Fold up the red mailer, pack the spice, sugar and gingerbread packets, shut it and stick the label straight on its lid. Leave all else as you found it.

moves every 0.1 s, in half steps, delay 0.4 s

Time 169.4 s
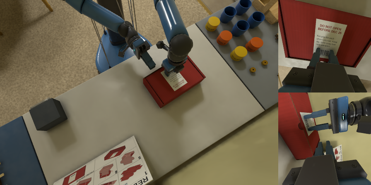C575 R512667328556505417503400495012e412636409 L533680327500600499416500445030e517626405

R501500498 L533452522493500496500
L557458544486500491500
L571464558483500488500
L577470560481500487500
L580474558481500487500
L580474558481500487500
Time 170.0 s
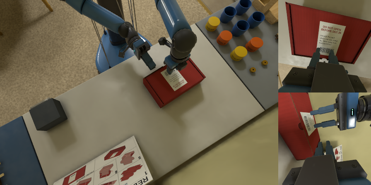C575 R512668327556506417503400495024e412636409 L538673330503600496416500445031e518629411

L578474558481500487500
L571474553483500488500
L544484534491500491500
hold
hold
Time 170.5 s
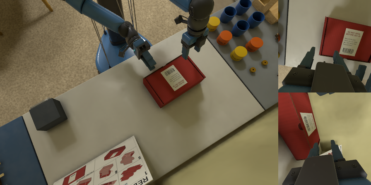C575 R512668327556505417503400495040e412636409 L562664348515596476416499445060e518634429

L499500497500500500500
hold
hold
hold
hold
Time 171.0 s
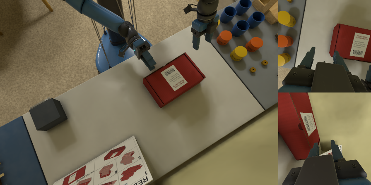C575 R512668327556505417503400495040e412636409 L567662352519594471416500446060e517635433

R499498502
R499498504 L499500502
hold
hold
R480486510500494500520
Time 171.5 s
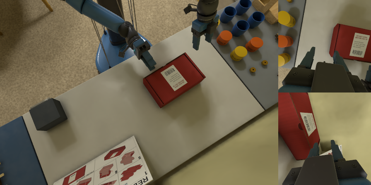C575 R512667328556505417502400495040e412636409 L567661353519594471416500446060e517635433

R459472520500490500500
R449468525500488500500
R450468523500488500500
R452470524500488500500
R457472521498488499500
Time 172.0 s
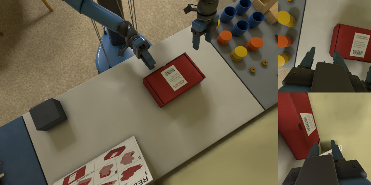C575 R509665329558506419503400495040e405636412 L567662353518594471416500446060e517635433

R475482513
hold
R503498499500500500500
hold
hold
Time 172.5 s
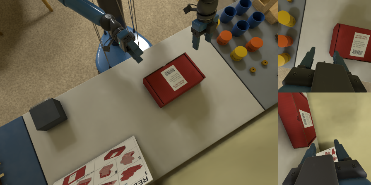C575 R496658335567506426504400495060e392634421 L567661353519594471416500446060e517635433

hold
hold
hold
hold
hold
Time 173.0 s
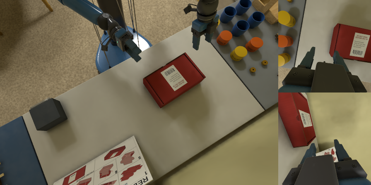C575 R496657335567506426504400495060e392634421 L567662353519594471416500446060e517635433

hold
hold
hold
hold
hold
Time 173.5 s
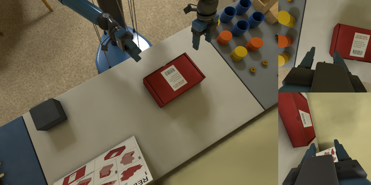C575 R496657335567506426504400495060e392634421 L567662353519594471416500446060e517635433

hold
hold
hold
hold
hold
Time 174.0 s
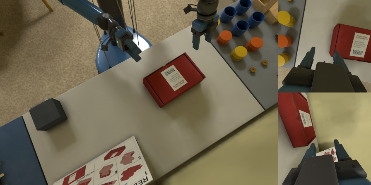C575 R496657335567506426504400495060e392634421 L567662353519594471416500446060e517635433

done
